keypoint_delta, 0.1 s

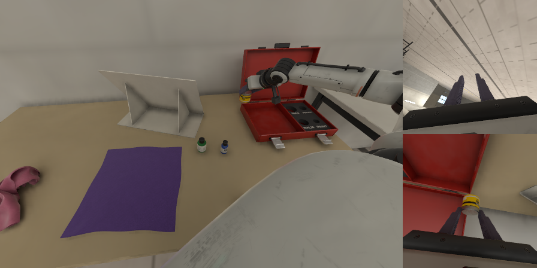R 228 362 672, -14 67 73, -98 0 -19, 53. L -748 186 -515, -61 61 -50, 79 50 -35, 36. Base. Head -38 45. Camera 504, 0 70 71, 100 0 0

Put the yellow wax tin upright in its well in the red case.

R554501494493500498511500503 L500500500 B500500500 E501500
